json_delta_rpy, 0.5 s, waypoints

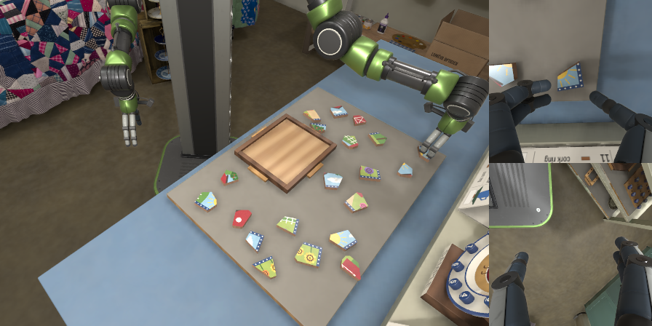R 237 -196 715, 24 4 -97, 96 12 24, 126, tips 0 -75 146, 12 74 147, -12 74 147. L 377 760 853, 0 0 -100, -66 75 0, 53, tips 0 35 133, 12 -34 134, -12 -34 134. Base. Camera 1028 188 1496, -65 1 -76, -3 100 5

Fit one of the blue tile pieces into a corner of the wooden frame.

{"right": {"position": {"x": 0.1, "y": 0.1, "z": 0.0}, "rotation": {"roll": 0.1, "pitch": 0.0, "yaw": 0.0}, "index": {"index_x": 0.0, "index_y": -0.1, "index_z": 0.0}, "middle": {"middle_x": 0.0, "middle_y": -0.1, "middle_z": 0.0}}, "left": {"position": {"x": 0.7, "y": -1.2, "z": -36.4}, "rotation": {"roll": -0.2, "pitch": 0.0, "yaw": -0.5}, "thumb": {"thumb_x": 0.0, "thumb_y": -0.3, "thumb_z": -0.7}, "index": {"index_x": 0.0, "index_y": -0.4, "index_z": 0.1}, "middle": {"middle_x": 0.0, "middle_y": -0.4, "middle_z": 0.1}}, "base": {"forward": -0.1, "left": -0.1, "turn_left": 0.0}}
